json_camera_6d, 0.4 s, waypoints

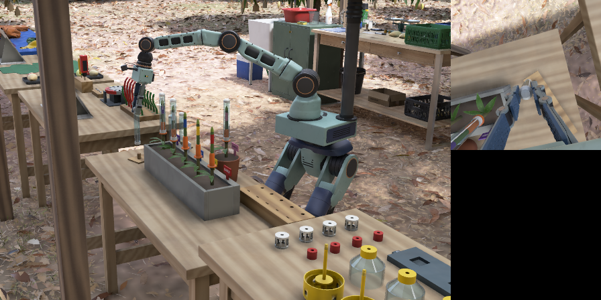R -387 -180 2479, -20 96 21, -46 -28 84, 25. Camera 1550, 1 -95 -31
{"arm": {"position": [-0.387, -0.180, 2.479], "rotation": [-0.863, -0.072, -0.501, -0.464, -0.282, 0.840], "gripper": 0.025}}

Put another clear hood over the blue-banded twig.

{"arm": {"position": [-0.369, -0.239, 2.356], "rotation": [-0.862, -0.073, -0.501, -0.465, -0.279, 0.840], "gripper": 0.022}}
